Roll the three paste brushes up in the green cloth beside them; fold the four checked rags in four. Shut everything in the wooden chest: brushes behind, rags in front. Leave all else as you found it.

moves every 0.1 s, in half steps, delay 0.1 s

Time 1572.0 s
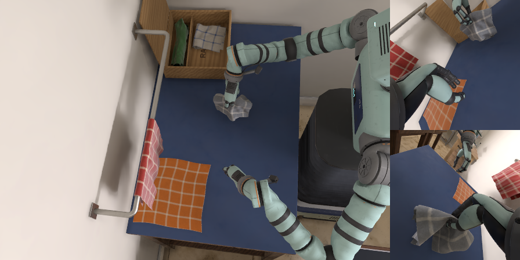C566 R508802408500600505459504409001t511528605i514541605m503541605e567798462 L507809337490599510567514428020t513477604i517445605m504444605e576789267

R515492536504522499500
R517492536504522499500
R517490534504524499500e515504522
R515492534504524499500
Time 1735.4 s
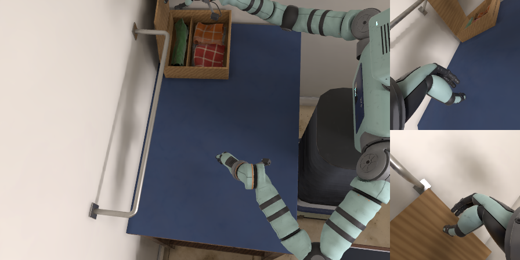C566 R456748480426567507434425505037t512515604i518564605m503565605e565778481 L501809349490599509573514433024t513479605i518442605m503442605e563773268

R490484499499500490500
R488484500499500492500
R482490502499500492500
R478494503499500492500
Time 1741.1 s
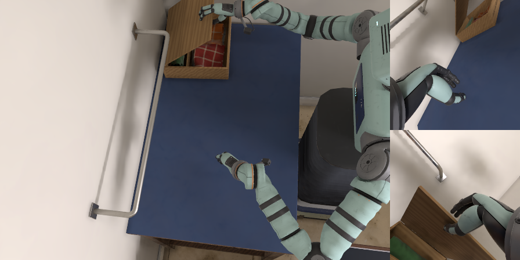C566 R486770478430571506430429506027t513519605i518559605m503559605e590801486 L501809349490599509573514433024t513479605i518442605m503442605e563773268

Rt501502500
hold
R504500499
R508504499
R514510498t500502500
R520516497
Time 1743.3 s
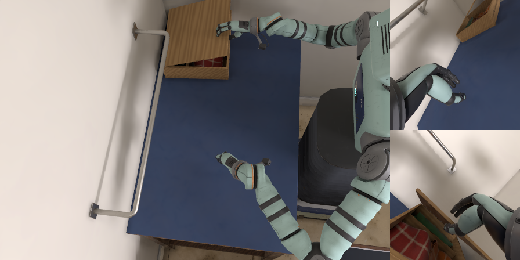C566 R501795476431572506428430506027t513519604i518559605m503559605e614814481 L501809349490599509573514433024t513479605i518442605m503442605e563773268

R510524499
R510524499500500498500
R508522499t500501500
R508520499500500498500
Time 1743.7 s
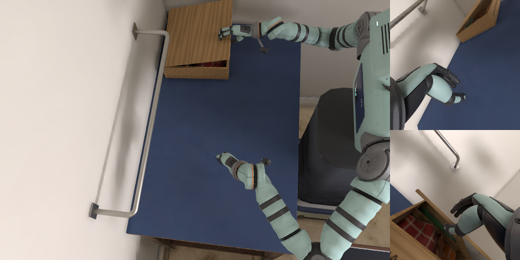C566 R503802476432573506428431506027t513519604i518559605m503559605e618815480 L501809349490599509573514433024t513479605i518442605m503442605e563773268

R508520501t500501501
R508516499500500498500
R506514499
R506512499500500498500
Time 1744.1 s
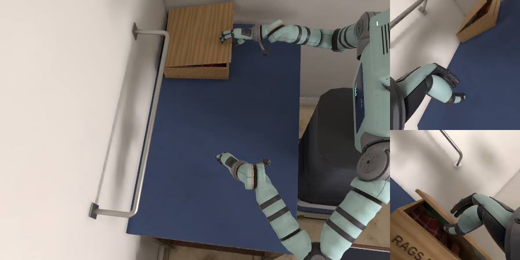C566 R504806476433574506427432507027t513519605i518559605m503559605e620816479 L501809349490599509573514433024t513479605i518442605m503442605e563773268

R506512499t500502500
R506510499
R506508499
R506506501t500501499
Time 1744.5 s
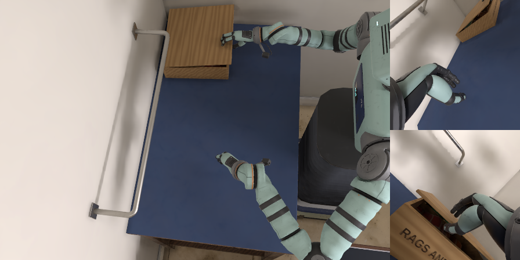C566 R505809476433574506426433507026t513520605i518559605m503559605e622816478 L501809349490599509573514433024t513479605i518442605m503442605e563773268

R506506501
R504506499
R504506499
R504506499
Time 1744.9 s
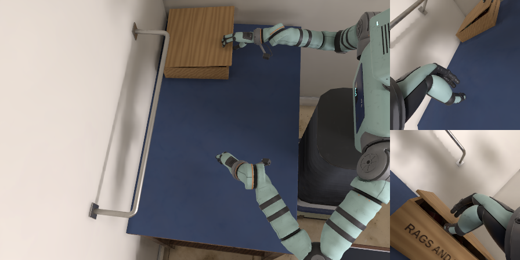C566 R506811476433574506426433507026t513520604i518559605m503559605e623816477 L501809349490599509573514433024t513479605i518442605m503442605e563773268

R504504499
R504502499
R504504499
R504504499
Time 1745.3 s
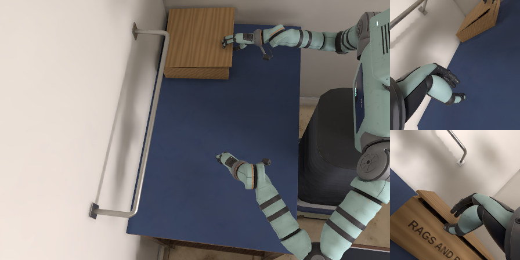C566 R506813476433574506426433507026t513520604i518559605m503559605e624817477 L501809349490599509573514433024t513479605i518442605m503442605e563773268

R504504499
R502502500
R502500500
R502500500
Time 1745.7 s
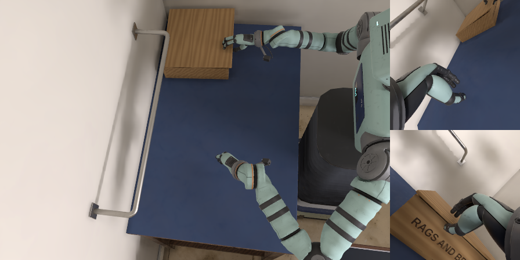C566 R506815476433574506426433507026t513520604i518559605m503559605e624817477 L501809349490599509573514433024t513479605i518442605m503442605e563773268

Rt500501500
Rt500501500
Rt500501500
Rt500501500
hold
R504496499
R504498499t500501500
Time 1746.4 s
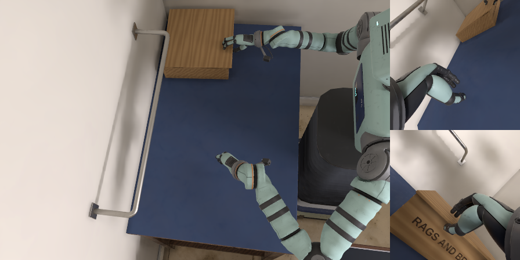C566 R507815476433574506426433507027t513519605i518559605m503559605e624817476 L501809349490599509573514433024t513479605i518442605m503442605e563773268

R506498499
R508498499
R510498499
R514498498
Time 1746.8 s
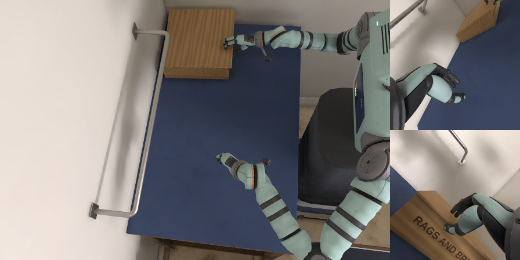C566 R508815476433574506426433507027t513519605i518559605m503559605e626817476 L501809349490599509573514433024t513479605i518442605m503442605e563773268

R516498498
R516498498
R516498500t500499500
R514496500
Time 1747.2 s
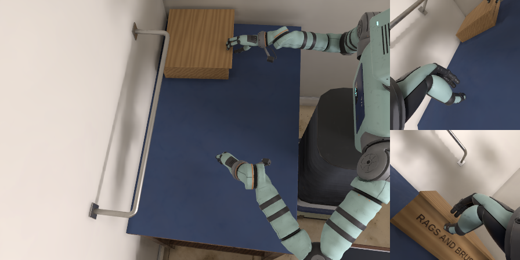C566 R511815475433574506426433507026t513520605i518559605m503559605e629817476 L501809349490599509573514433024t513479605i518442605m503442605e563774268

R510496499
R508498499
hold
hold
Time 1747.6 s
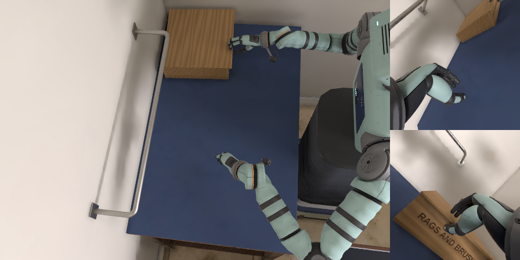C566 R512815475433574506426433507027t513519605i518559605m503559605e630817476 L501809349490599509573514433024t513479605i518442605m503442605e563774268

hold
R506496499t500495500i500506500m500506500 L502496500t500505500i500495500m500495500
R510494497t500489500i500512500m500512500 L504494499t500511500i500489500m500489500
R514490496t500484500i500516500m500516500 L504492499502498502500t500516500i500485500m500485500
R519486493t500482500i500517500m500517500 L504492499t500518500i500483500m500483500
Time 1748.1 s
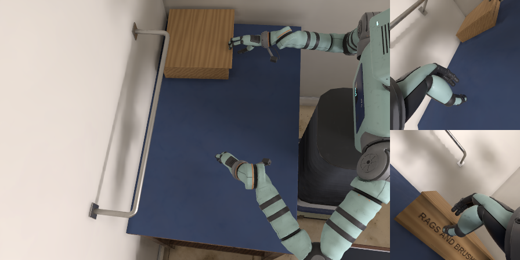C566 R514815475433574506426433507047t512510605i518570605m503570605e632817476 L501808349489599510574515434043t513488605i518432606m503432605e563773267

R523486493t500482499i500517500m500518500 L506492497502498502500t500518500i500482500m500482500
R523486491t500485498i500513499m500515500 L506490497503498504500t500517498i500484499m500483500
R518482487500498498500i500508499 L506490497
R516482484499498496500 L506490497500498502500
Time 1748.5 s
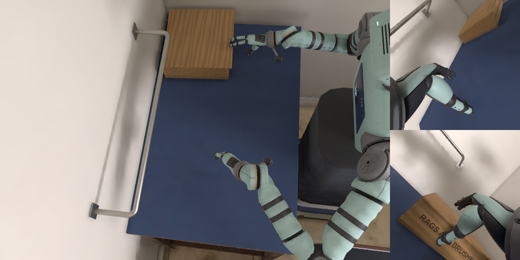C566 R519812473434575506426433506080t512491603i518588605m503589605e635817475 L502807349487599511574517435081t513508604i518412605m503412606e564773266

R509478479499498494500 L505488495503496504500
R504474471499496494500 L505488495
R500472468501494492500 L507488495502498502500
R498472468501494492500 L507486495503496504500
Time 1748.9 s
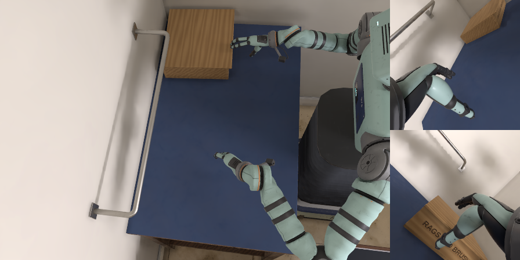C566 R520807467437578504422437504080t512489603i518589604m503590605e632817475 L503805348485598512575519437081t513511603i518412605m503410605e566772265

R499472466499494490500 L507486495503496504500
R499472466499494490500 L507488495502496502500
R497472466499496492500 L507488493502496502500
R497470466499496492500 L507486495
